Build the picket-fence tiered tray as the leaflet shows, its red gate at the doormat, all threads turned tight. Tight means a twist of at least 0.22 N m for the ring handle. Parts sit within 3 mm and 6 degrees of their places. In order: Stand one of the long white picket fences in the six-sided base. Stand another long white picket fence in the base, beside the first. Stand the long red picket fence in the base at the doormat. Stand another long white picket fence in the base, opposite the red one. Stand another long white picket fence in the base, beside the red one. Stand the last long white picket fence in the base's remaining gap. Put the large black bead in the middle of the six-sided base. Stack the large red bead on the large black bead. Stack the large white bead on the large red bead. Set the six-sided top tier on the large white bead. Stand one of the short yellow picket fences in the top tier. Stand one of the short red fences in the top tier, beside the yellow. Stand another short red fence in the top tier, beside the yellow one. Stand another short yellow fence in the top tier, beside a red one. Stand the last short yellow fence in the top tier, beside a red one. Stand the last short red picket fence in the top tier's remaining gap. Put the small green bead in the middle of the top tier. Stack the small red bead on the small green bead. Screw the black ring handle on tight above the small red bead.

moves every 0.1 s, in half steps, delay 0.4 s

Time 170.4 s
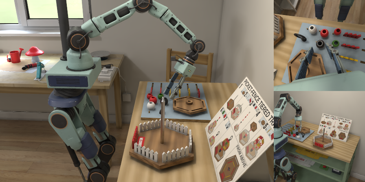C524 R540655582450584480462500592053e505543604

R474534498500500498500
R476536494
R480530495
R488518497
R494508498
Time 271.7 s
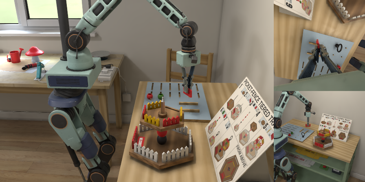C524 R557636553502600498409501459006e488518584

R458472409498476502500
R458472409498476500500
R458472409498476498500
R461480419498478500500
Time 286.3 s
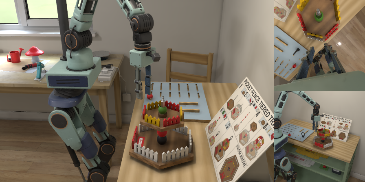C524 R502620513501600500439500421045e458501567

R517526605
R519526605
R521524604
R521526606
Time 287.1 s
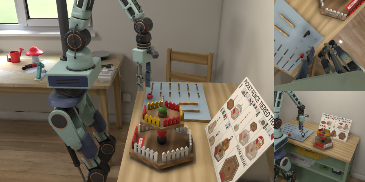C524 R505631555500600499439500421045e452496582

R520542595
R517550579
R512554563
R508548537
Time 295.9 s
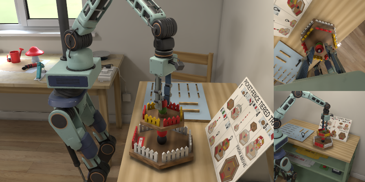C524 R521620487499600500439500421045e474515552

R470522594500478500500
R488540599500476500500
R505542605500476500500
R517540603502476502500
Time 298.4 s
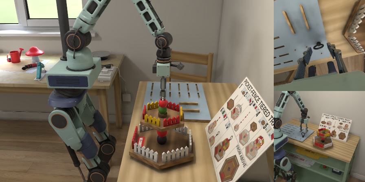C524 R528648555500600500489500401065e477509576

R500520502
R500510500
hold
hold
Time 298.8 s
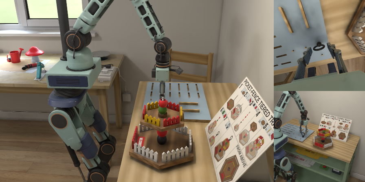C524 R527655556500600501490501400065e481513574

R500500500500500500476
hold
hold
hold
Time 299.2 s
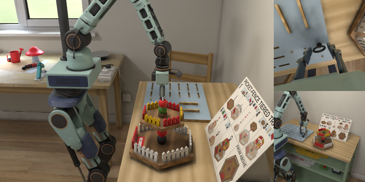C524 R527658556500600501490501400065e483514574

hold
hold
hold
hold
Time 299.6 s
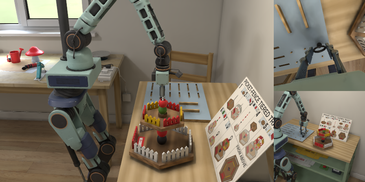C524 R527658556500600501490501400053e483514574

R500480500
R500458498
R499432486500498500500
R498416470500496502500
R497412450500494502500
R498420436500492500500
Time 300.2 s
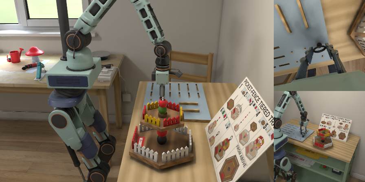C524 R527657556500600501490501400052e482513574

R499428424500492500500
R497434418500492500500
R497438416500490500500
R497442416498490500500
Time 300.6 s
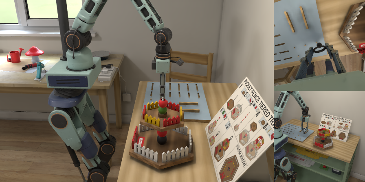C524 R527640550500600500493500400052e471506574

R498442414498492500500
R498440412498492500500
R498442414500490500500
R497442416500490500500
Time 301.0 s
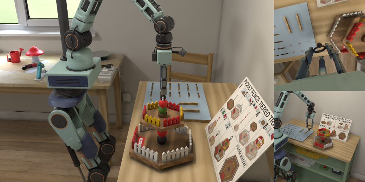C524 R526625533500600501500501400052e465503570

R498442414498490500500
R497446416498492500500
R497454424498492500500
R498462434498492500500
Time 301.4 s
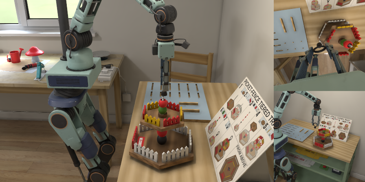C524 R525612514500600501507501400052e464504564

R499476448498494500500
R499488460500496500500
R500502476
R499510490
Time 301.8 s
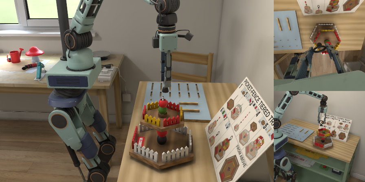C524 R524600496500600500513500401052e465508556

R500508498498500500500
hold
hold
R500500500
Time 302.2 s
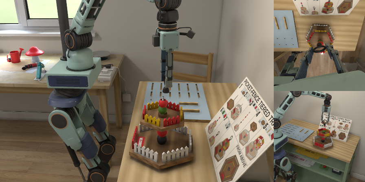C524 R524597488500600500516500401052e466511551

hold
R500502500
hold
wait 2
R498500500
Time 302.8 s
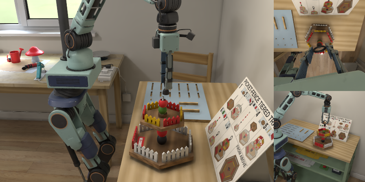C524 R524598487500600500516500401052e466511551

R494502500
R490504499
R490504497
R490504497
R492506499
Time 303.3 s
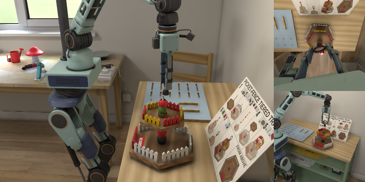C524 R524599487500600500517500401052e466511551

R496508500
R500510500
R500512500
R500512500
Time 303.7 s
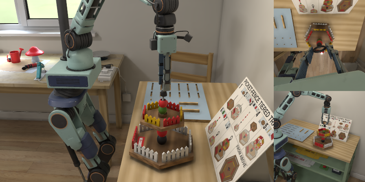C524 R522600486500600500517500401052e465511551

R500510500
R500508500
R500500500
hold
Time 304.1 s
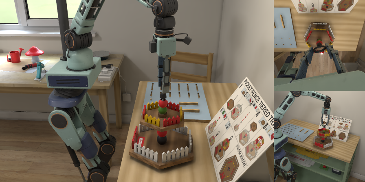C524 R521602486500600500517500401052e466511551

hold
hold
hold
hold
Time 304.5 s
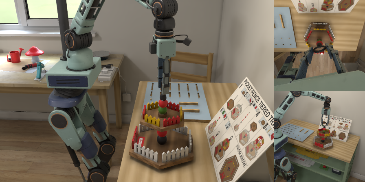C524 R521603487500600500517500401052e466511551

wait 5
R500500500500514500500
R500500500500534500500
R500500500500560500500
R500500500500580500500
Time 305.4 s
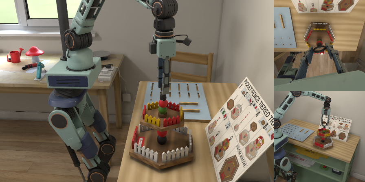C524 R521603487500600500517500401052e466511551

R500500500502590500500
R500500500502596500500
R500500500502596500500
R500500500500596500500
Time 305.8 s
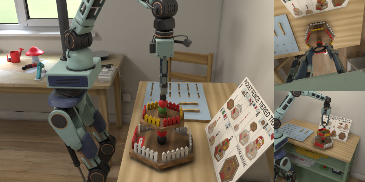C524 R521603487500600500491500400052e467511552

R500500500500596500500
R500500500500594500500
R500500500500596500500
R500500500500596500500
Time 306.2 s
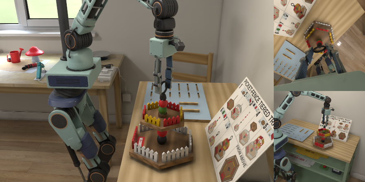C524 R521603487499600500429499429052e470512554

R502500500500594500500
R502500500500594500500
R502500500500596500500
R500500500500594500500
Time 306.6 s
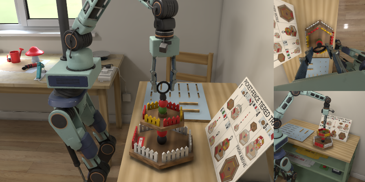C524 R521603487499600500400499494052e473512557

R500500500500596500500
R500500500500596500500
R502500500500596500500
R502500500502594500500
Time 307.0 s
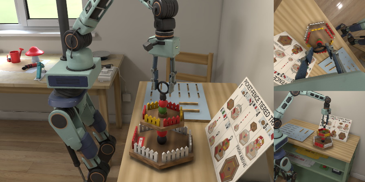C524 R521603487499600500420499560052e477514560

R502500500502596500500
R500500500500596500500
R500500500500594498500
R500502500500594498500
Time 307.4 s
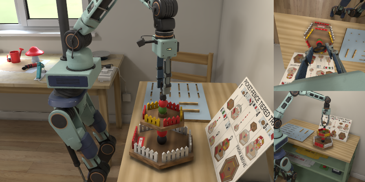C524 R521603487499600500480500598052e481516562

R500502500500580500500
R500502500502562500513
R500502500500536500500
R500502500500514500500
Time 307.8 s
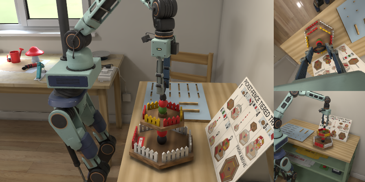C524 R521603487500600500550500587052e484518565

hold
hold
R500500500500480500500
R500498500500454500500
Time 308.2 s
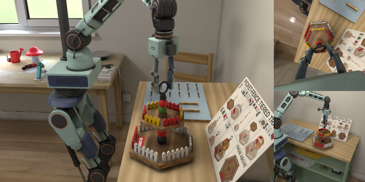C524 R521604487500600499584501555059e487520567

R500498500500430500500
R500500500498416500500
R500500500498410500500
R500500500500410500500
